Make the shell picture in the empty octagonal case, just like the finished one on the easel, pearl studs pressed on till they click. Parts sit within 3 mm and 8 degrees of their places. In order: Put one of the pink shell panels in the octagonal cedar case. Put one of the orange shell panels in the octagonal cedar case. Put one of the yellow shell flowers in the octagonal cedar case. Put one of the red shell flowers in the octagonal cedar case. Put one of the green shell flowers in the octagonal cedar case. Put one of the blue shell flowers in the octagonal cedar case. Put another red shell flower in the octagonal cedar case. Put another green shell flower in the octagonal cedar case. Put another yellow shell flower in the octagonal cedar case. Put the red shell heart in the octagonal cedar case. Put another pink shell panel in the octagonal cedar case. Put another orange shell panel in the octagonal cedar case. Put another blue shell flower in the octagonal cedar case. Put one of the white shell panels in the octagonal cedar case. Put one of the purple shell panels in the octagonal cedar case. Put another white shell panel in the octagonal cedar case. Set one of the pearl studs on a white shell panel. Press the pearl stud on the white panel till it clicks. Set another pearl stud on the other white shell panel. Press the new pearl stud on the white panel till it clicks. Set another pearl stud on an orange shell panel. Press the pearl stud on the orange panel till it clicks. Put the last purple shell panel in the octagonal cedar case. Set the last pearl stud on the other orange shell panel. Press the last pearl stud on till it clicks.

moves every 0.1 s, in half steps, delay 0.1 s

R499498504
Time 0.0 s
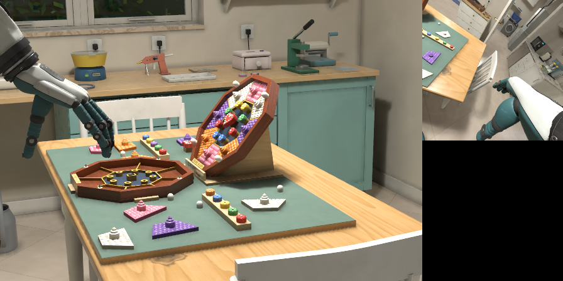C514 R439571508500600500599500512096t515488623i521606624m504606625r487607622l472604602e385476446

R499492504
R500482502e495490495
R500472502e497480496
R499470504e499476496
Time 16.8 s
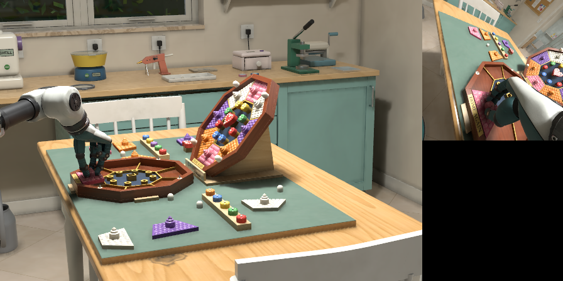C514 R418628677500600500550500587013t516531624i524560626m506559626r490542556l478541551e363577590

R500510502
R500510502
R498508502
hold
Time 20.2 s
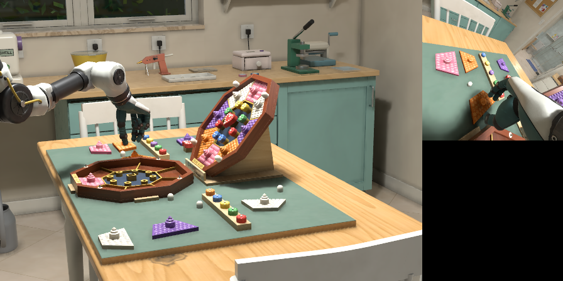C514 R439622738500600499551501586035t515522625i524572626m507572625r490541566l479539559e374578656

R503528510
hold
hold
R498498500500500500500
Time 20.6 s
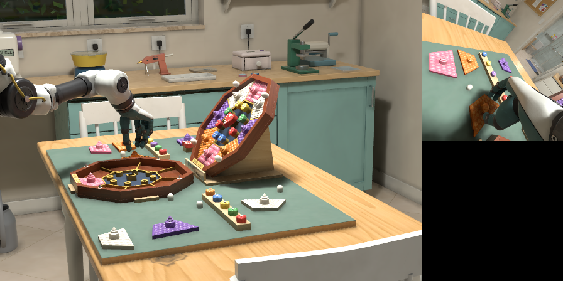C514 R440627741500600500552500586035t515522625i524572626m507572625r490541566l479539559e376576660

hold
hold
R496512497t500505500i499493500m500495500
R496528497
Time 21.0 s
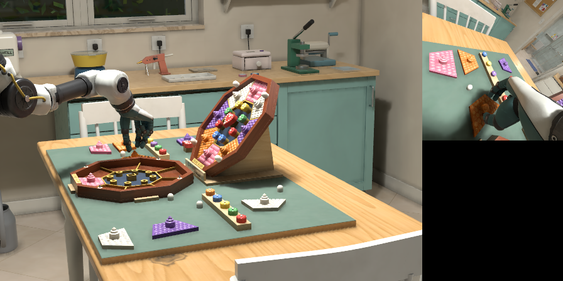C514 R440628741500600500552500586033t515523625i524571626m507571625r490541566l479539559e376576660

R496530497t500505500i500493500m500495500
R498518500t500505500i500493500m500495500
R498508500t500505500i500493500m500495500
Ri500493500m500495500
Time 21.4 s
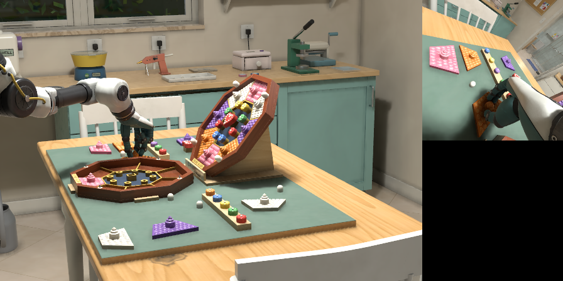C514 R440633741500600500552500586020t515529625i524563626m507565625r490541566l479539559e376576661

Rt499500500i500493499m500495500
Rm500495500
Ri500498499m500494500
Rt500507498i499497499m499499499
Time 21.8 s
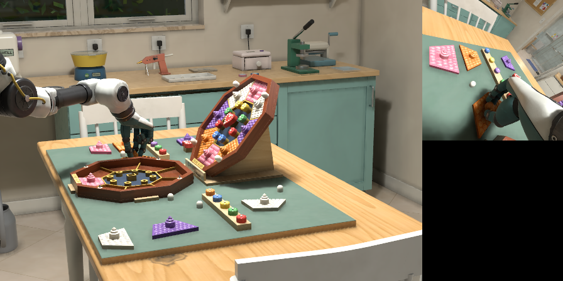C514 R440633741500600500552500586015t515528625i524558626m507559626r490541566l479539559e376576661

Rt501513497i499495498m499498498r500500498l500500499
R496494499t502517495i498493498m499496497r500500497l500500497
R498464500
R499434496t502514496i498492498r500500497
R495424475500508500500i498491497r500500497l501501498
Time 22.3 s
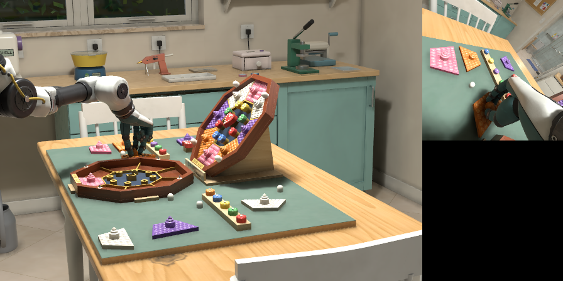C514 R440627741500600500552500586013t515531624i524558626m506560625r490541563l479539556e376576660

R491438446500518500500m500494498l501501498
R489460418500530500500r500500497l501501498
R487480397500538500500l500500498
R487492387500542500500r499500497l500500498
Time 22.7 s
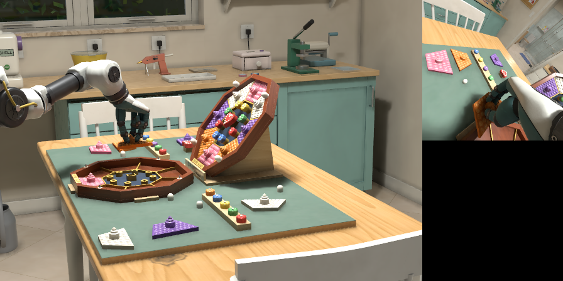C514 R438619728500600500564500577013t515531624i524558626m506560625r491541560l479540554e372580652

R487496387500540500500
R488498391498540500500r500501497l500501498
R488498393498540500500
R488498393498542500500
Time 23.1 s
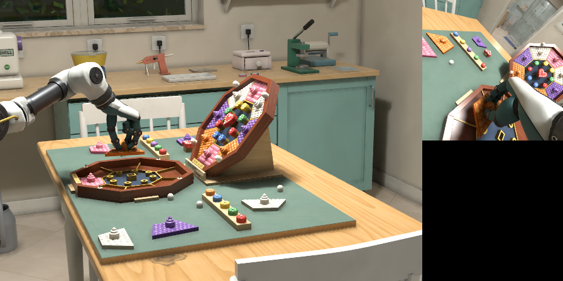C514 R436618705500600500583500555013t515531624i524558626m506560625r490541557l479541552e365585634

R488498395500542500500
R488498395500542500500r499501499l500501499
R487498397498540500500
R489500400498540500500
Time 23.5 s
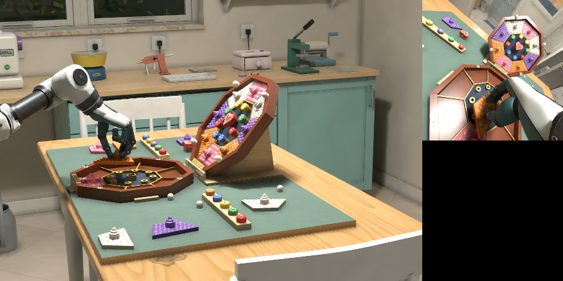C514 R433619681500600500597500525013t515531624i524558626m506560625r490542556l478542551e360585613

R489504404498540500500
R491514418500536500500
R492524436500528500500
R495526465498516500500
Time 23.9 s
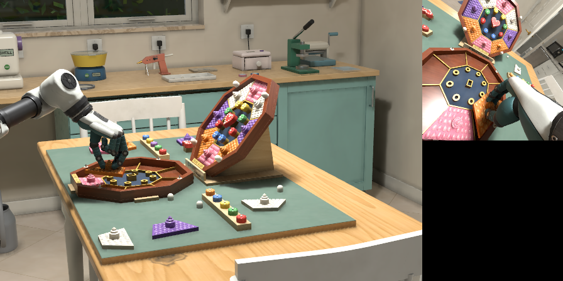C514 R432621665500600501600500502013t515531624i524558626m506560625r490542556l478542550e359582601

R498522488498506502500
hold
R499502504
hold
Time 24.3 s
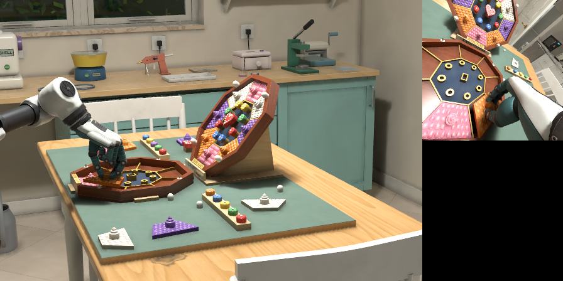C514 R431625662500600500600500497013t515531624i524558626m506560625r490542556l478542550e359581598

Rt501513497r500501500
hold
R500500502
R501504504
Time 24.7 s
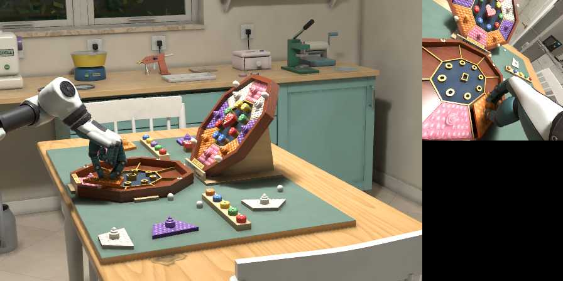C514 R431625662500600500600500498013t515530625i524558626m506559625r490543556l478542550e358581598

R501506506
R501508506
R499508504
R498510502
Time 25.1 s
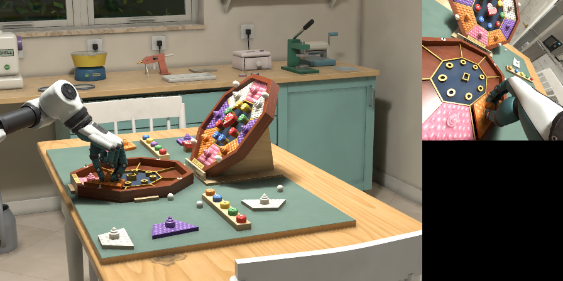C514 R432627662500600500600500498013t515530625i524558626m506559625r490543556l478542550e358581599

R498510502
R500510502
R500508502
R500510502
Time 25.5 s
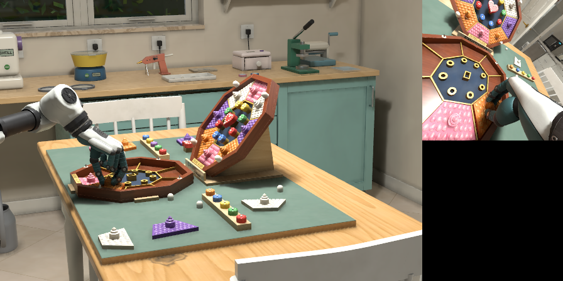C514 R432629662500600500600500498013t515530625i524558626m506559625r490543556l478542550e358582599

R498510502
R500506502
hold
hold
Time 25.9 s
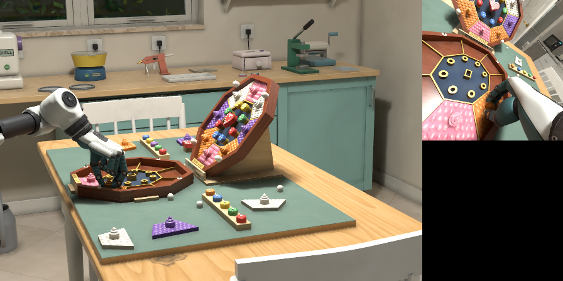C514 R432631662500600500600500498013t514530625i524557626m506559625r490543556l478542550e357582599

Rt501513496i499493497m500496497
R500496502t500506499i500497499m500498499
Rt500499500i500501500m500501500
R500492502t500497500i499503500m500502500
R498474502t500495500i499505500m500504500
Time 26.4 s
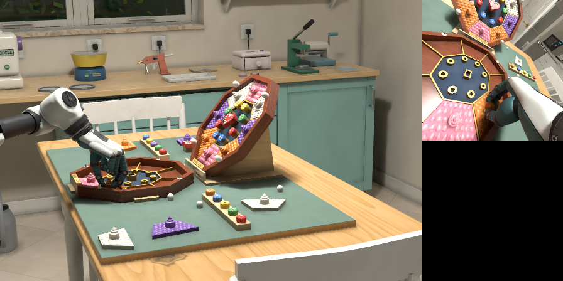C514 R432631662500600500600500498015t514529625i524558626m506560625r490543556l478542550e357582599

R502454500t500489499i500515499m500512500r500499502l500499501
R519442490t501493499i500512499m500510500r500498506l501498505
R543444478500502500500t501497500i500508500r500499505l500498504
R572462463500506500500r500499503l501498506
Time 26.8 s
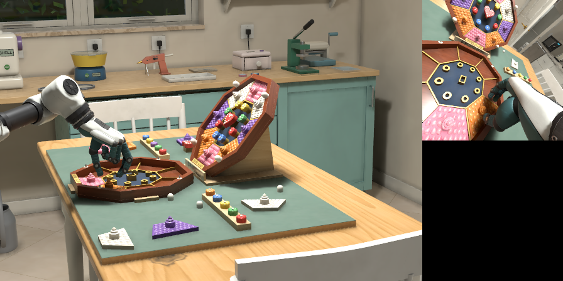C514 R436621660500600500600500497036t515520624i523572625m506571625r490541561l478540554e366579594

R591482452500508500500r500500502
R600492447498508500500t500501500r500500502l501499504
R602496445498508500500r500500502l500500502
R600496447500506500500r500500502l500500502
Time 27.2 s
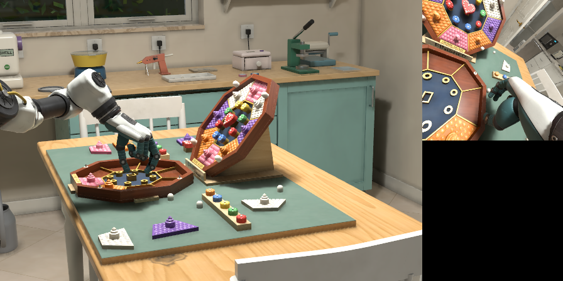C514 R456619649500600500600500492035t515522625i523572626m506572625r490541563l479539558e390563581

R602496445500506498500r500500502
R602494445500508498500
R602496445500508498500r500500501
R600496447500508500500r500499501
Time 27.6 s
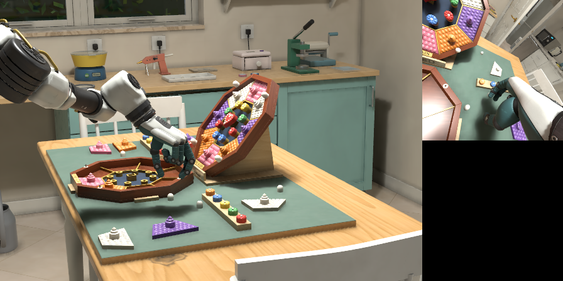C514 R474619639500600500599500487035t515522625i523572626m506572625r490541565l479539560e403549577

R602498445498508500500
R600508447498506498500
R589522449500506498500
R561538466
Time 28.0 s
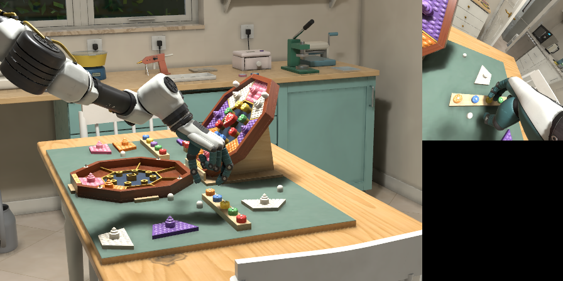C514 R495620627500600500598500483035t515522625i523572626m506572625r490540566l479539560e410546581

R530542484498502498500
R509532495
hold
R496500501500500500500
